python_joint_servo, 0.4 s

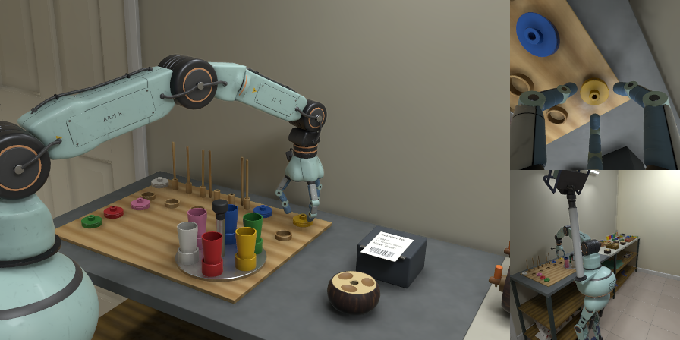R joints 20 66 46 2 63 44, 642 -240 47, 1 0 -100, 41 -91 0, 62, tips 0 -38 146, 34 20 146, -34 19 147. Torso joints 317. Base. Camera -617 -914 683, 79 51 -35, 55 -84 1
arm.servo_j([0.356, 1.147, 0.811, 0.039, 1.101, 0.776])
arm.gripper.move(0.062)
arm.move_thumb(0.000, -0.038, 0.146)
arm.move_index(0.034, 0.020, 0.146)
arm.move_middle(-0.034, 0.019, 0.147)
torso.move(0.317)
base.move(0.000, 0.000, 0.000)

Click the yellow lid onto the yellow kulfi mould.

arm.servo_j([0.356, 1.177, 0.808, 0.040, 1.073, 0.775])
arm.gripper.move(0.049)
arm.move_thumb(0.000, -0.030, 0.146)
arm.move_index(0.027, 0.015, 0.146)
arm.move_middle(-0.026, 0.015, 0.147)
